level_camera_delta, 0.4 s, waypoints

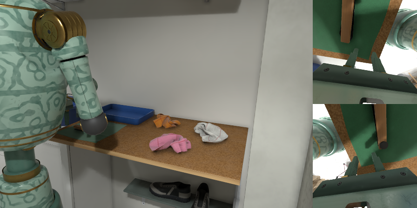R -312 393 1022, -1 100 1, 43 0 90, 40. L -467 393 1092, 0 100 0, -43 0 -90, 40. Base. Camera 440, 0 25 97, 100 -1 0

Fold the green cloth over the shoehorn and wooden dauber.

R502532495500500500500 L503533497500500500500 B500500500
